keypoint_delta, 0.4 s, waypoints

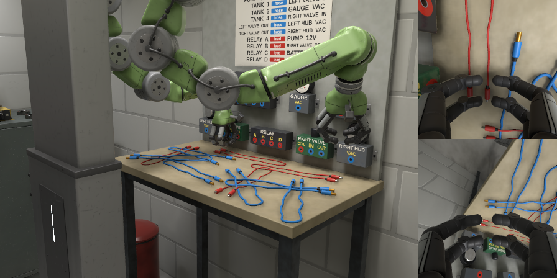R 335 216 976, 8 91 40, -98 0 19, 13, tips 18 -15 130, 18 14 130, -18 15 130, -18 -14 130. L 62 358 1509, 4 100 5, -63 7 -78, 13, tips 18 15 131, 18 -15 130, -18 -15 130, -18 14 130. Base. Camera 395, 0 21 98, 100 0 0

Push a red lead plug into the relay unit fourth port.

R501500501504501499495501500t500500500i500501500m500500500r500499500 L502540501498501497503500504t500501499i500499500m500499500r500501500 B500500500
